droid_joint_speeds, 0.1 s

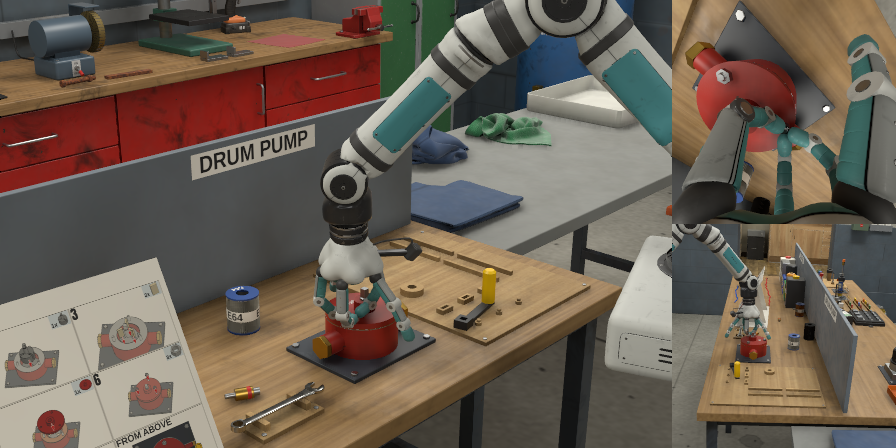R joints -12 34 104 -10 44 -41, 579 81 916, 0 -12 -99, 50 86 -11, 8, tips 0 -12 133, 99 -32 140, 8 9 133, -6 10 133, -99 -32 140. Torso joints 701. Base. Camera -1 1384 1613, 40 -85 -35, -91 -42 -1

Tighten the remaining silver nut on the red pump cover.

[0.01, 0.02, -0.04, 0.04, 0.05, 0.57, 0.95, 0.000, 0.000, 0.000, -0.016, 0.005, 0.011, 0.000, 0.000, 0.000, 0.000, 0.000, 0.000, 0.015, 0.003, 0.006, 0.000, 0.000, 0.000, 0.00]
